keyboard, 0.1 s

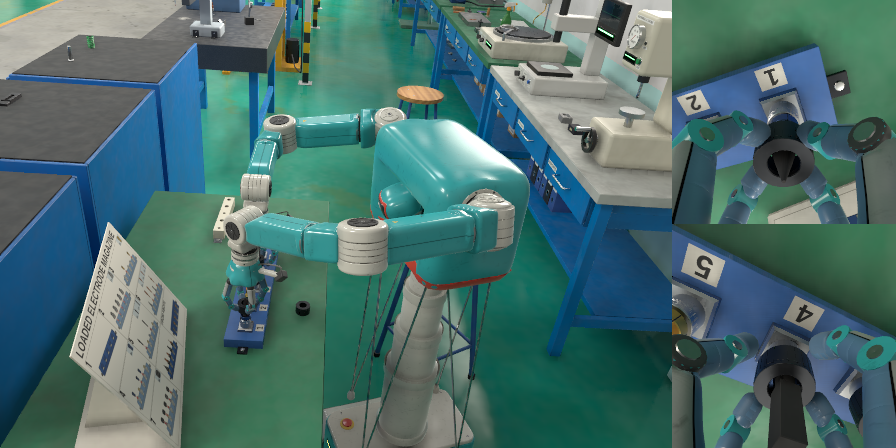R -153 871 1264, 1 100 -1, -33 0 -95, 47, tips 0 -30 123, 30 0 123, 0 30 123, -30 0 123. L -153 843 1038, -1 100 0, 44 0 -90, 28, tips 0 20 121, 21 0 121, 0 -21 122, -21 0 121. Base. Camera 936, 3 51 86, 100 -7 0

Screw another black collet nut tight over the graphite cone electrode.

R> x1 L> f3 x15
